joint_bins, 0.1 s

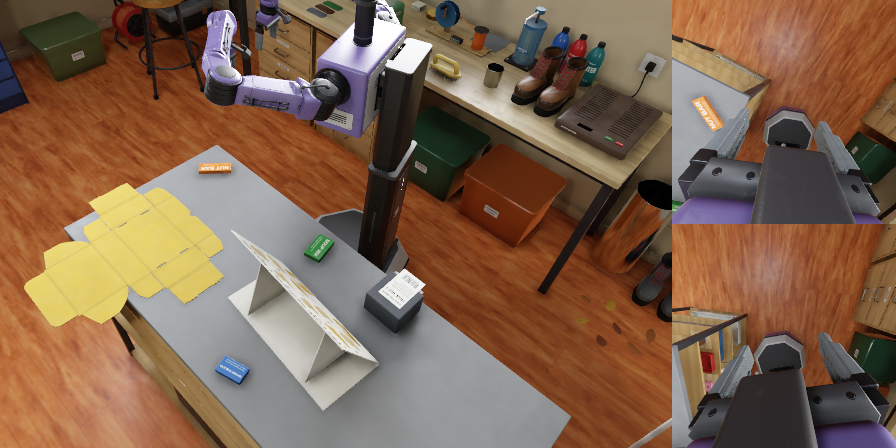R joints 112 44 78 106 -49 -103 93, 505 -150 1033, 14 0 -99, 0 -100 0, 94. L joints 112 44 78 106 -49 -103 93, 505 150 1032, 14 0 -99, 0 -100 0, 94. Torso joints 741. Base. Camera -490 1411 2065, 25 -61 -75, -90 -44 6

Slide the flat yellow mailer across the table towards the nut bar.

128 129 128 128 128 128 128 255 128 128 128 128 128 128 128 255 128 145 128 127
